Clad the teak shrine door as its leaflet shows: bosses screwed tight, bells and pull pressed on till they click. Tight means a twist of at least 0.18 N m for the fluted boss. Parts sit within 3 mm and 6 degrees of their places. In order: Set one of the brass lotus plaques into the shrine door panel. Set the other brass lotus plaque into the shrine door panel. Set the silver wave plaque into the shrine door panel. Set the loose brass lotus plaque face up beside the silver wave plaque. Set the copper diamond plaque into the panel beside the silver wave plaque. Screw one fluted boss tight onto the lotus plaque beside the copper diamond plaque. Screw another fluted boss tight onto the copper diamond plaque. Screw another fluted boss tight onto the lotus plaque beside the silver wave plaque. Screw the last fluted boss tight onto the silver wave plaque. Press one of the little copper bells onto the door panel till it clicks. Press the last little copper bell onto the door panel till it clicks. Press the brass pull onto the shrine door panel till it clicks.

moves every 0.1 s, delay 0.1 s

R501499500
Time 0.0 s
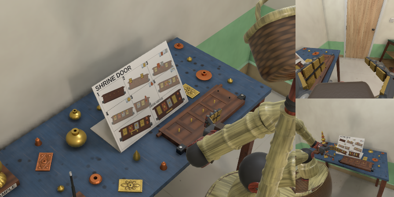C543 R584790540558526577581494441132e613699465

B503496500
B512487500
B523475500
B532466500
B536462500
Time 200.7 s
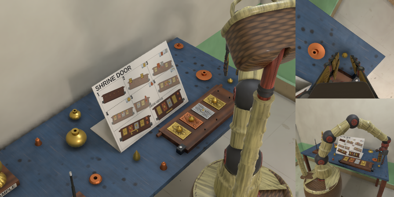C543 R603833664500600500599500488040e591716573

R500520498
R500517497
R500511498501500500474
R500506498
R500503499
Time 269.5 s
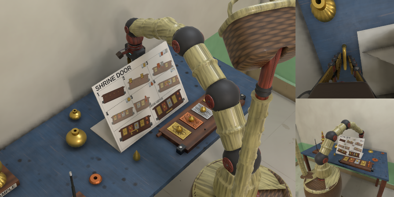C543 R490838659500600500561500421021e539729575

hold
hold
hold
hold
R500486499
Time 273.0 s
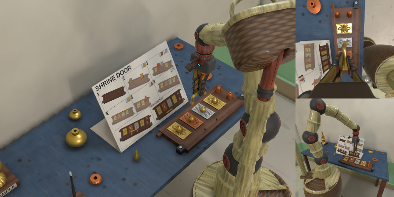C543 R559809599500600501573501431010e581689511

R526528477e503502494
R520522482e502502497
R515518486e501502500
R509514492e500502503
R505510496e499502506
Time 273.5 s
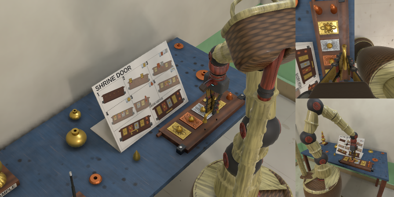C543 R571823588500600501573501431010e582689508

R502506498e499501505
R500503499e499501504
R500501499e499501502
Re500501502
R501499499
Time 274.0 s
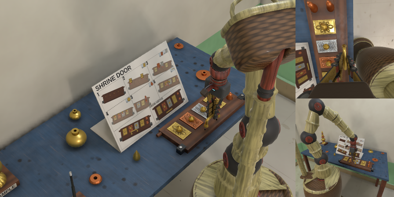C543 R572827587500600501573500431010e582690510

hold
R500499499
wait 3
R500499500
R499500500
R499502501
R499503501
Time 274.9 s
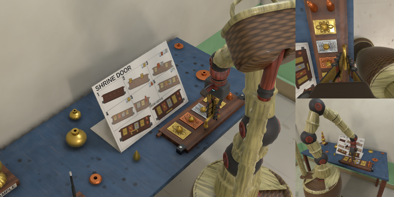C543 R572828587500600501573500431010e582690511

R499504500
R500504499500500500500
R501504499
R501504499
R500504499
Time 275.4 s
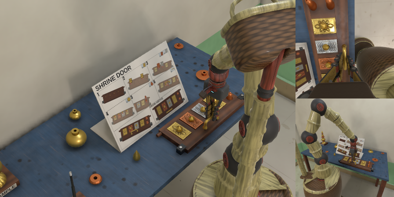C543 R571831588500600500573500431010e582691514

R500505499
R501506499
R501509499
R500508499
R500508498
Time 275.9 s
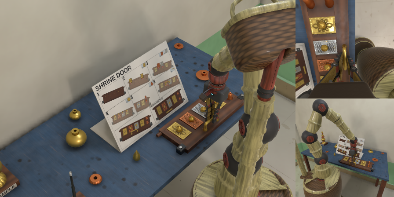C543 R571834588500600500573500431010e581692516

R500509498
R500510498
hold
hold
R500507498
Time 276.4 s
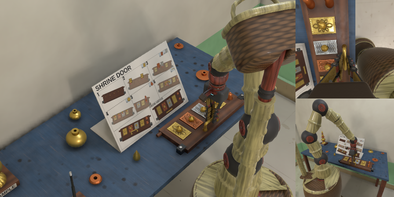C543 R571834588500600501573500431010e581692516

R500504498
R500500498
R500497498
hold
R500496498
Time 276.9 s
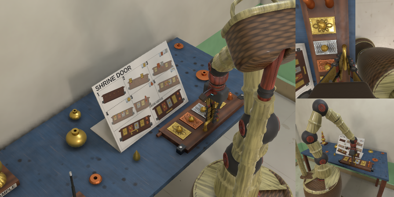C543 R571834588501600501573500431010e581692516

R500496498499500500500
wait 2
R500497498499500500513
R500498499
hold
R500496498500500500540
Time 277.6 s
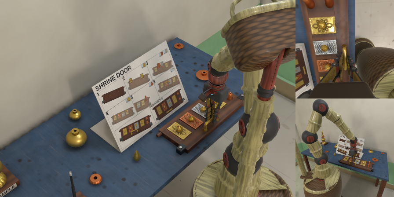C543 R571834588501600500573499431010e581691516

R500487499500500500540
R500476500500500501540
R499462508503500501540
R498453516506500501540
R496452526510500502540
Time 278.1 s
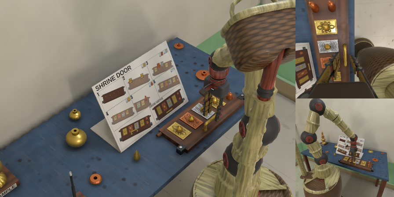C543 R571825589500600502573501431042e582690509

R495457532512500503539
R495467533512500502500
R496477527511500502500
R498487518507500501500
R500492509504500501500
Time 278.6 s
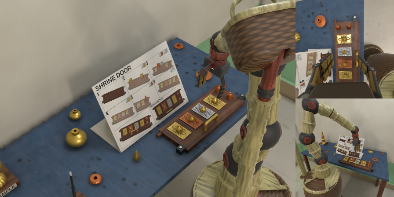C543 R568806604497598521572517433087e584688500

hold
hold
hold
hold
hold
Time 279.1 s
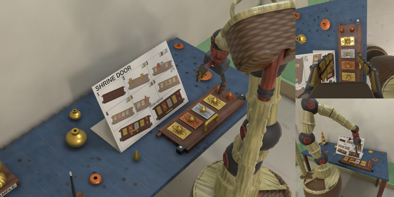C543 R568804607496597524572520434090e584688500

hold
hold
hold
hold
hold
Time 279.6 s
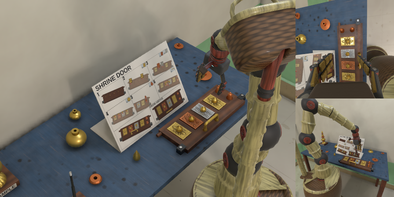C543 R568804607496597524572520434090e584688500

done
